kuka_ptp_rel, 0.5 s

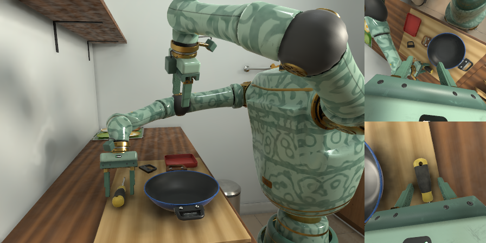R joints 98 8 -97 47 -90 76 -74, 660 -11 32, 3 42 -91, 100 -8 -1, 62. L joints 130 32 -86 96 -84 97 -132, 476 43 327, -1 -44 -90, -15 89 -43, 62. Torso joints 222. Base. Camera 621 698 384, -22 -96 -19, -97 22 -1

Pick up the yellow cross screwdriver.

R: PTP_REL {A1 0.23, A2 0.61, A3 0.06, A4 1.20, A5 -0.16, A6 -0.44, A7 0.67}
R: GRIP(21.8)
